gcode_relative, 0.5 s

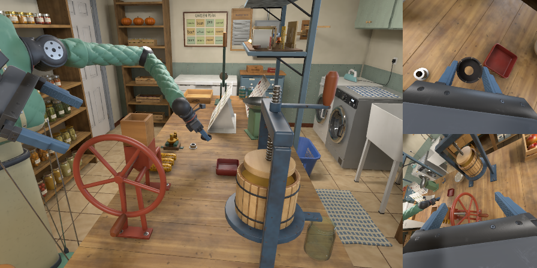R 783 -112 486, 42 69 -59, 58 -70 -41, 110. L 623 661 137, 41 43 -80, 72 -69 0, 55. Base. Camera 1234 -358 650, -49 78 -39, 85 53 -1

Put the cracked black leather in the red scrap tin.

T1 G91 G1 X0.4 Y0.2 Z-0.2
T2 G91 G1 X112.0 Y-26.5 Z-41.4 A2.0 B-1.8 C-25.5 S45.5
